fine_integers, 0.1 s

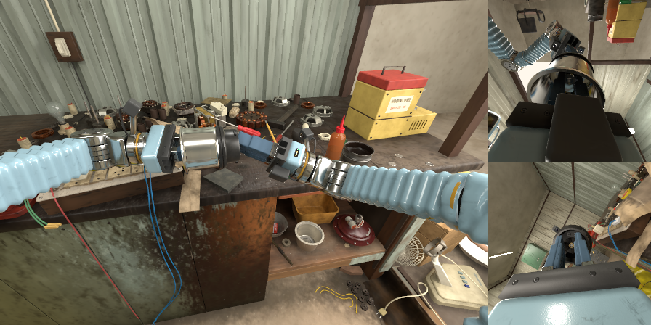R 448 -83 195, 38 88 29, 61 1 -80, 22. L 444 -16 192, -10 -99 -3, 97 -11 23, 20. Camera 59 -16 416, 81 -15 -57, -18 -98 0
44786,-8264,19491,-13146,-1204,-8490,2165,44416,-1601,19249,14038,9939,-10942,2009

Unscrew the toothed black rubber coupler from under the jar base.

44813,-7622,19568,-13146,-1197,-8496,2165,44401,-1647,19303,14054,9744,-10812,34
